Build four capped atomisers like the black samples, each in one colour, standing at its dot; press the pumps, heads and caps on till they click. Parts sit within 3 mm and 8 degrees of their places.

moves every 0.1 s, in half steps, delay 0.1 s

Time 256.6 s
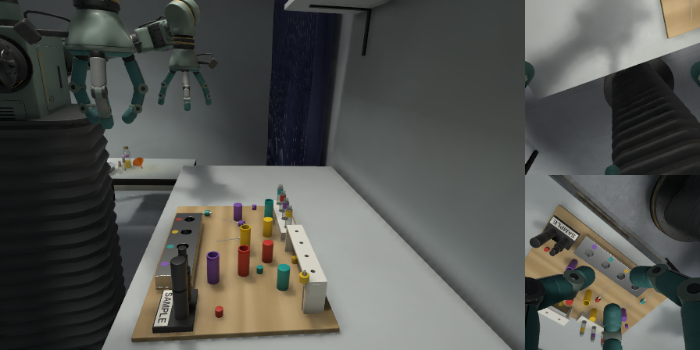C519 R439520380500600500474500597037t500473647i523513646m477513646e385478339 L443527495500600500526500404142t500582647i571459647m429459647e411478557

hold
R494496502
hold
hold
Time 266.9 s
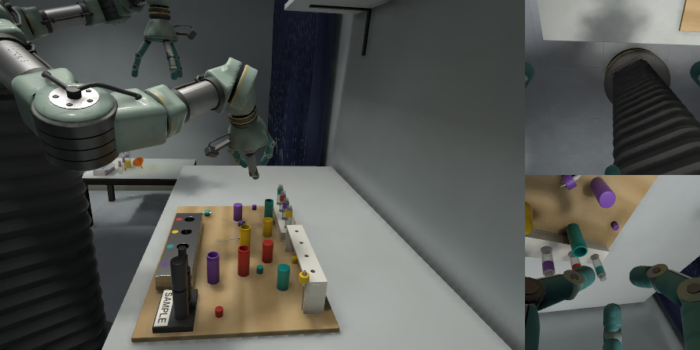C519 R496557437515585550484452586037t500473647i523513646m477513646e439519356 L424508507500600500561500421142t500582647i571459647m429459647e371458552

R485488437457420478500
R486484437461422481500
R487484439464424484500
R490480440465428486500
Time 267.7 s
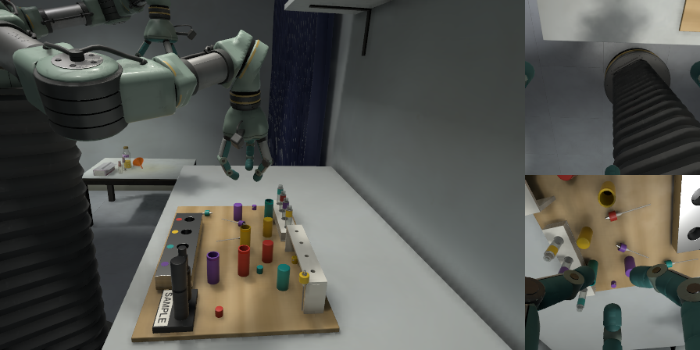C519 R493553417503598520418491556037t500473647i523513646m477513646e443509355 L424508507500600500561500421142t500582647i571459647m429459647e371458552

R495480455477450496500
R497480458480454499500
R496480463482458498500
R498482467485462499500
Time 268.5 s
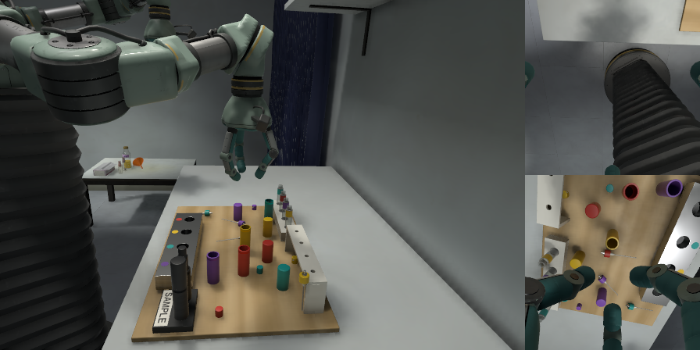C519 R493549405500600502401500515037t500473647i523513646m477513646e444504354 L424508507500600500561500421142t500582647i571459647m429459647e370458552

R496492491496488500500
R498494494
hold
hold
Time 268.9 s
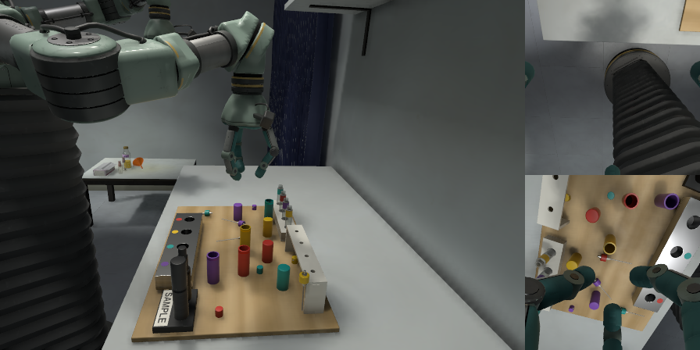C519 R493548404500600500400500509037t500473647i523513646m477513646e444503354 L424508507500600500561500421142t500582647i571459647m429459647e370458552

R496496500500500500500
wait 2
R496500501t500501500
R496510501t500503499i497498499m503498499
R497526503t500507498i493496498m507496498
R498558505t500501500i499500500m501500500
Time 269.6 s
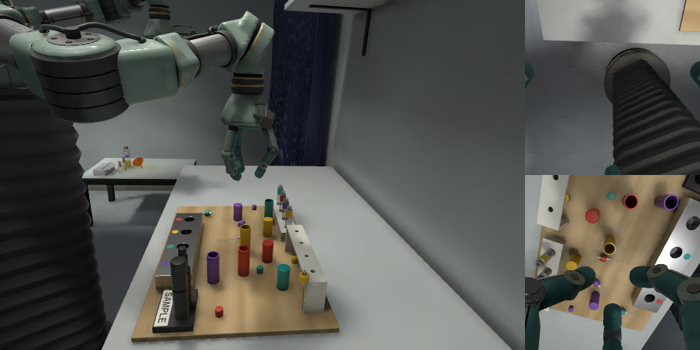C519 R493548404500600500400500509036t500474647i522513646m478513646e444503354 L424508507500600500561500421142t500582647i571459647m429459647e370458552

R498588507t500498501i502501501m498501501
R500612506
R500618506
R498602507
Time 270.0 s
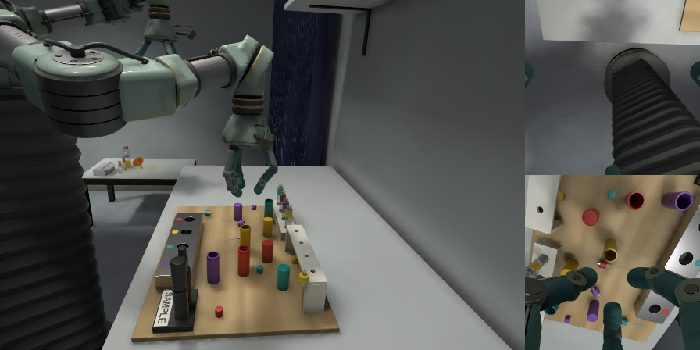C519 R493559404500600500400500509033t500475647i521512646m479512646e443509355 L424508507500600500561500421142t500582647i571459647m429459647e370458552

R498576505e491556523
R497544503
hold
hold
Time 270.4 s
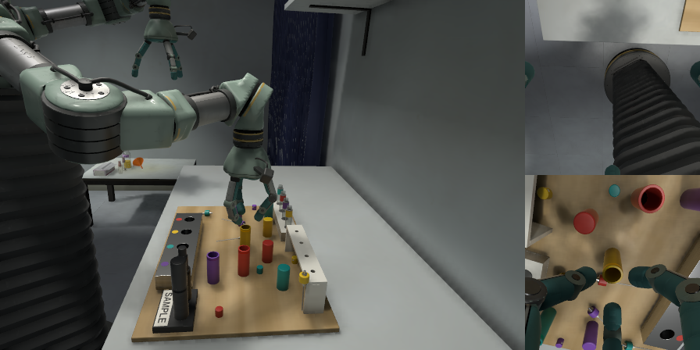C519 R493574405500600500400500509035t500475647i522513646m478513646e441518358 L424508507500600500561500421142t500582647i571459647m429459647e370458552

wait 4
R496496501
hold
hold
R498502501498498501500
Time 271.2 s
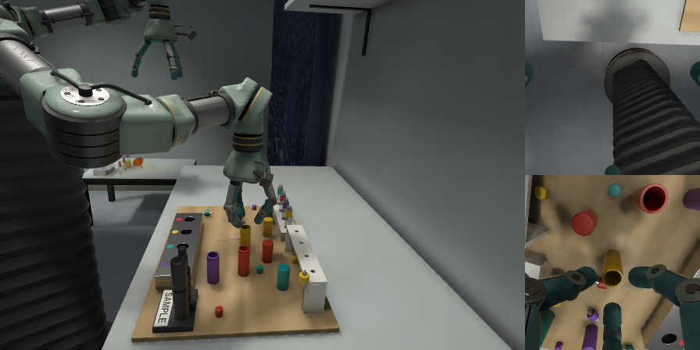C519 R493575405500600500400500509035t500475647i522513646m478513646e441519358 L424508507500600500561500421142t500582647i571459647m429459647e370458552

R498510501
R498522501
R497532499
R496534500
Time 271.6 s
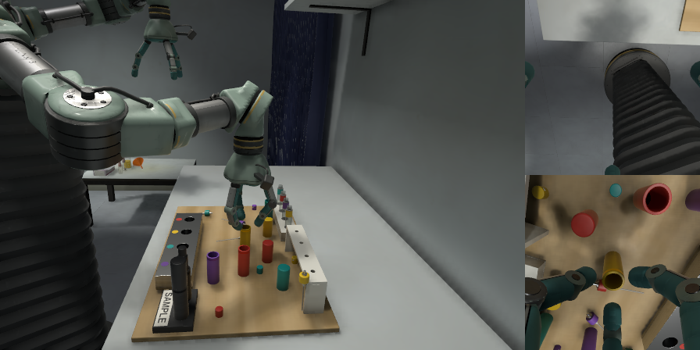C519 R493577406499600499400499508035t500475647i522513646m478513646e441520359 L424508507500600500561500421142t500582647i571459647m429459647e370458552

R496528500
R496516500
hold
hold
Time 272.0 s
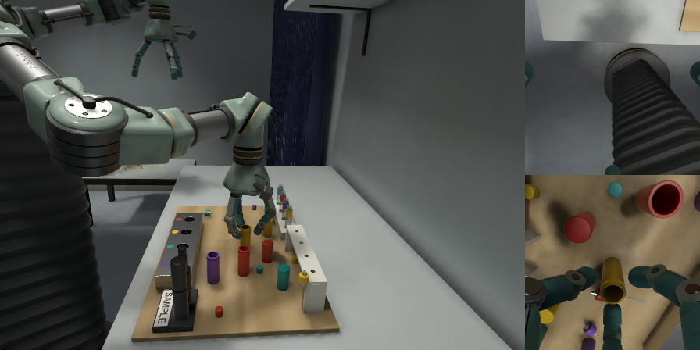C519 R493581405499600499400499508035t500475647i522513646m478513646e440522359 L424508507500600500561500421142t500582647i571459647m429459647e370458552

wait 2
Rt500506500i496498500m504498500
hold
Rt500506500i496498500m504498500
Rt500506500i496498500m504498500
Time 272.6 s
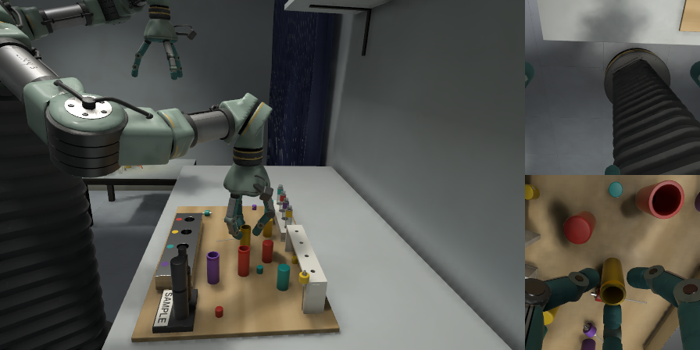C519 R493582405499600499400500508028t500479647i520511647m480511647e440522359 L424508507500600500561500421142t500582647i571459647m429459647e370458552

Rt500506500i496498500m504498500
Rt500506500i496497500m504497500
Rt500501500i500499500m502499500
Rt500506497i492495496m508495496
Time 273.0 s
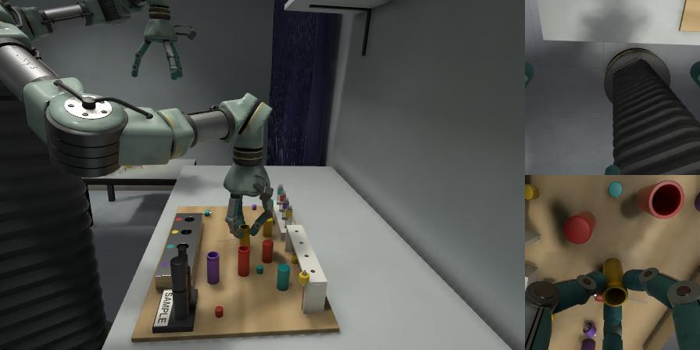C519 R493582405499600499400500508020t500485647i516510647m484510647e440522359 L424508507500600500561500421142t500582647i571459647m429459647e370458552

Rt500513493i485491491m515491491
Rt500517490i479488487m520488487
R494492500
R486482503
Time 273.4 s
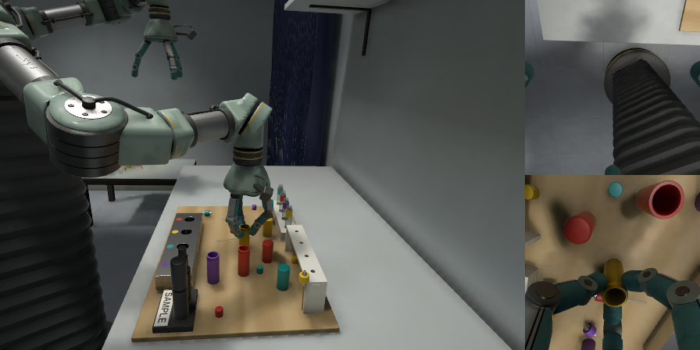C519 R493582405499600499400500508017t500486646i515509646m485509646e440522359 L424508507500600500561500421142t500582647i571459647m429459647e370458552

R464470505t500515492
R433460510
R402454514
R382452517
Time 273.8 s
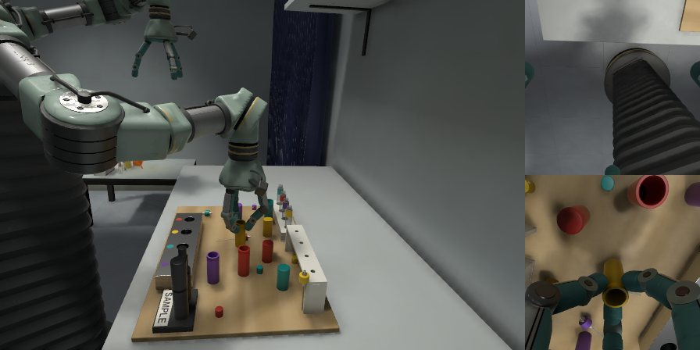C519 R490579406500600499400500508016t500486646i515509646m485509646e439520357 L424508507500600500561500421142t500582647i571459647m429459647e370458552

R372454519
R370458520
R384472516
R409488513e489488483
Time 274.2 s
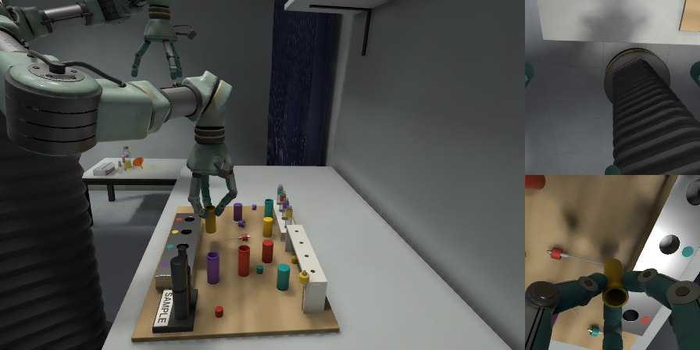C519 R472572409500600499400501508016t500486646i515509646m485509646e437511348 L424508507500600500561500421142t500582647i571459647m429459647e370458552

R441500508
R467502504
hold
hold
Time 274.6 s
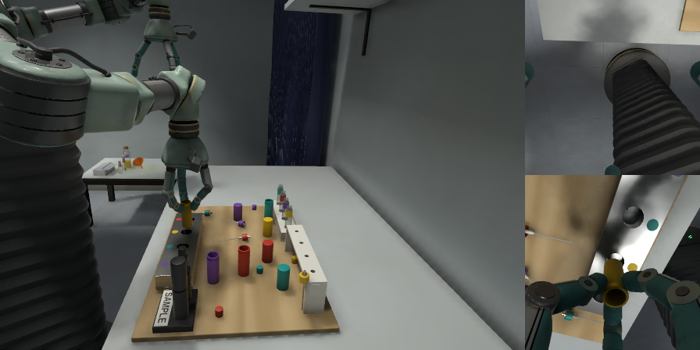C519 R461571411500600499400500508016t500486646i515509646m485509646e435509346 L424508507500600500561500421142t500582647i571459647m429459647e371458552

hold
hold
R497500499501500502500
R499504498
R499508498501500504500
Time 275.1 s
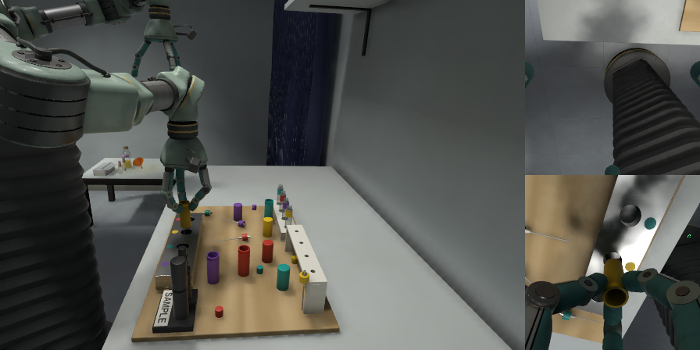C519 R460571411499600499400499508016t500486646i515509646m485509646e435509346 L424508507500600500561500421142t500582647i571459647m429459647e371458552

R501510497501500504500
R499510498
R499510498
R498512501
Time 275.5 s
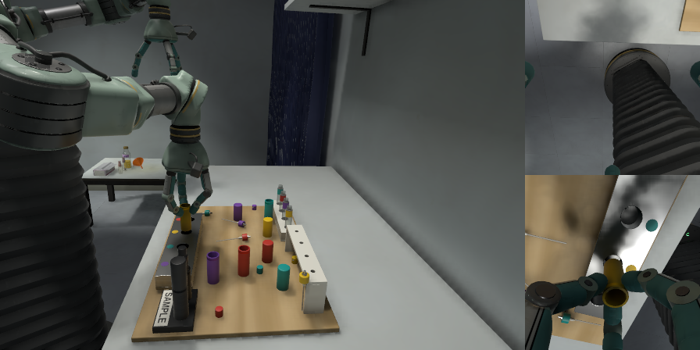C519 R461573410497600500400497508016t500486646i515509646m485509646e435510346 L424508507500600500561500421142t500582647i571459647m429459647e371458552

R498512501
R496512501
R496512500
R496512500
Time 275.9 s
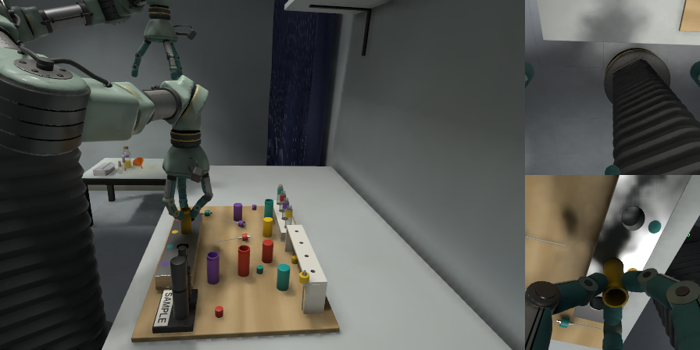C519 R461575411497600500400497508016t500486646i515509646m485509646e434512346 L424508507500600500561500421142t500582647i571459647m429459647e371458552

R497512499
R497510499
R497510499
R496510501
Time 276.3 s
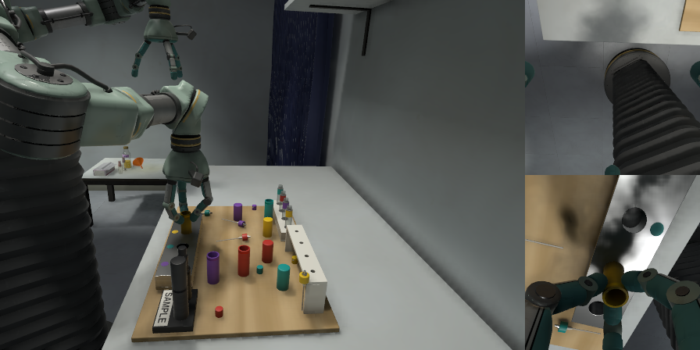C519 R461578410497600500400497508016t500486646i515509646m485509646e434513346 L424508507500600500561500421142t500582647i571459647m429459647e371458552

R496512501
R496512501
R497512499
hold
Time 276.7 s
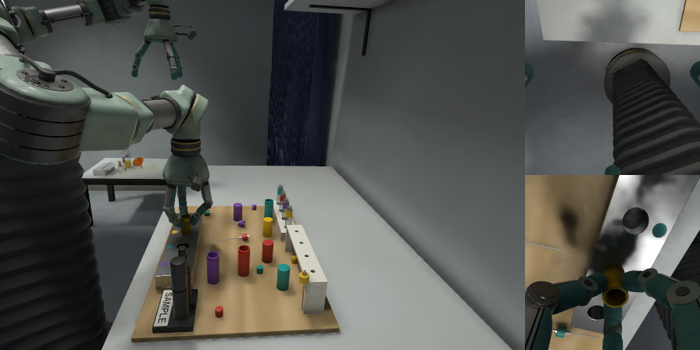C519 R461580411497600500400497508016t500486646i515509646m485509646e433514346 L424508507500600500561500421142t500582647i571459647m429459647e371458552

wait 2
Rt500511495i485491492m515492492
Rt500504499i495497498m505497498
Rt500499500i501500500m499500500
Rt500498500i502501500m498501500
Rt500497500i503502500m498501500
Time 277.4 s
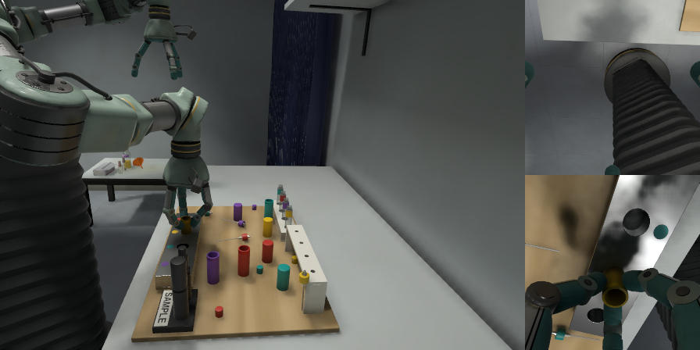C519 R461581410497600500400497508018t500485647i516510646m484509646e433515347 L424508507500600500561500421142t500582647i571459647m429459647e371458552

Rt500496500i503502500m497502500
Rt500491500i506503500m493504500
Ri504502500m495502500
hold
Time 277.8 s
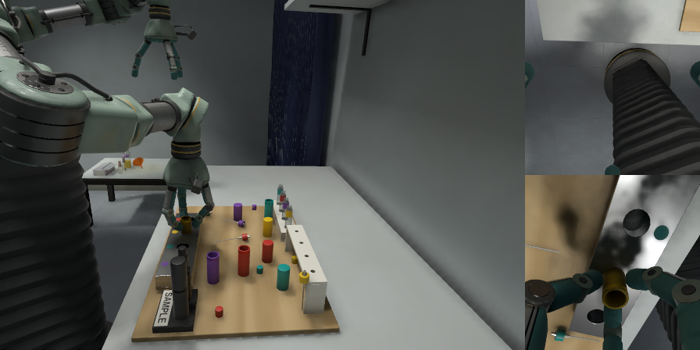C519 R461581410497600500400497508028t500480647i520512646m481511646e433515347 L424508507500600500561500421142t500582647i571459647m429459647e371458552

Rt500498500m499500500
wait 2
R498496501
R498494501
R498490501
R496476500
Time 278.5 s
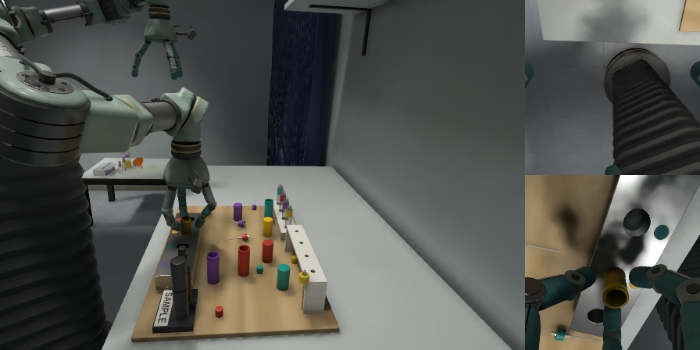C519 R461581410497600500400497508035t500474647i522513646m477513646e433515347 L424508507500600500561500421142t500582647i571459647m429459647e371458552

R499460496500502500500
R509440479500510500500
R522430457499522498500
R537446430499534498500
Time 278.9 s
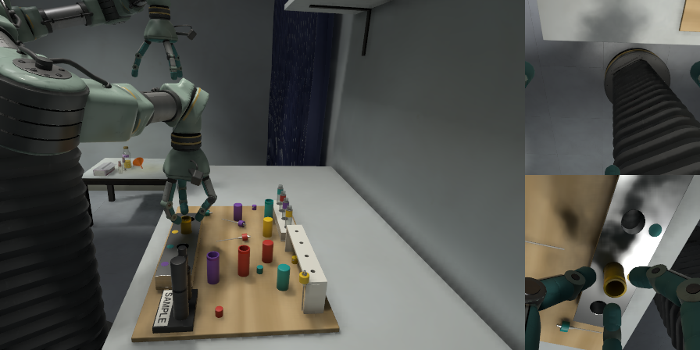C519 R462575409497600500401497510035t500474647i522513646m477513646e434511346 L424508507500600500561500421142t500582647i571459647m429459647e371458552

R547470411499544498500
R556496401499550498500
R559510396499552496500
R559516396499552496500
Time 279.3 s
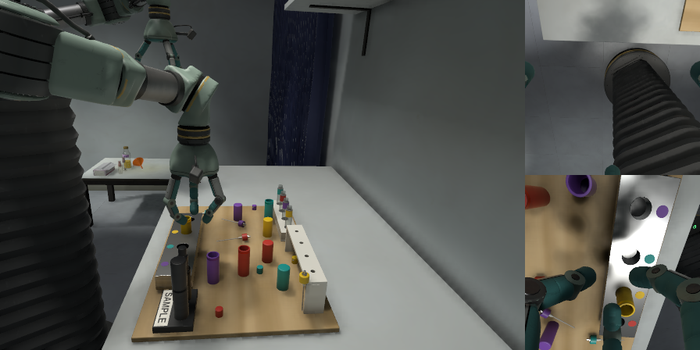C519 R469571396498600500405498532035t500474647i522513646m477513646e433496340 L424508507500600500561500421142t500582647i571459647m429459647e371458552

R556518399499550496500
R547514416499542496500
R534510438499532496500
R520504462
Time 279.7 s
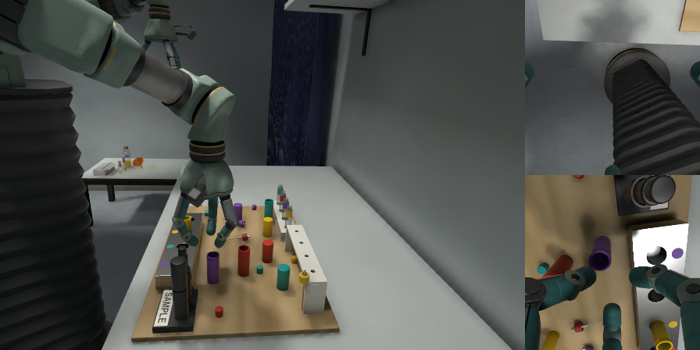C519 R478574382499600500417499555035t500474647i522513646m477513646e432484338 L424508507500600500561500421142t500582647i571459647m429459647e370458552

R507500480
hold
hold
hold
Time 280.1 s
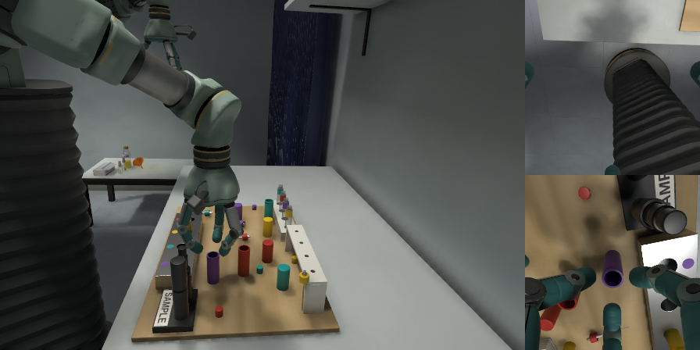C519 R480575378500600500420500560035t500474647i522513646m477513646e432482338 L424508507500600500561500421142t500582647i571459647m429459647e370458552

hold
hold
hold
R494498500
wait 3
R496502500
R496510500
R497522499502500499500
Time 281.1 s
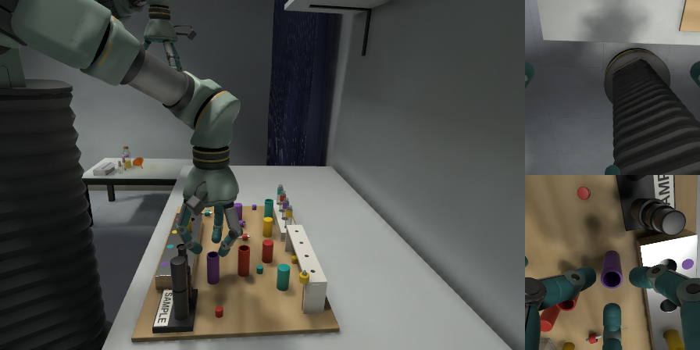C519 R479575378500600500420500560035t500474647i522513646m477513646e432482338 L424508507500600500561500421142t500582647i571459647m429459647e370458552

R497532497
R497534497
R496528500
R496516500
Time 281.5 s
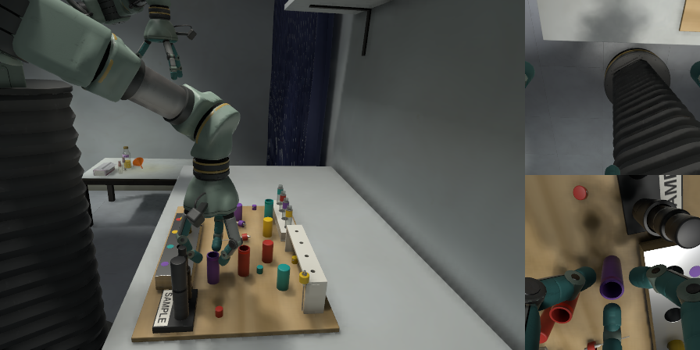C519 R479580378500600500420500560035t500474647i522513646m477513646e432486338 L424508507500600500561500421142t500582647i571459647m429459647e370458552

hold
hold
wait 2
Rt500505500i496498500m504498500
hold
